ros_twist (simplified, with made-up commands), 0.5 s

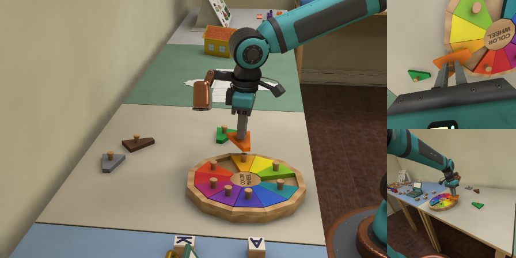R 490 240 96, 5 -5 -100, -20 98 -6, 16. Camera 117 1372 632, 37 -83 -41, -91 -41 0

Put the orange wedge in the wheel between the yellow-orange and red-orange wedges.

twist: {linear: {x: 0.024, y: 0.086, z: -0.046}, angular: {x: -0.04, y: 0.01, z: 0.40}}
gripper: {position: 0.000}
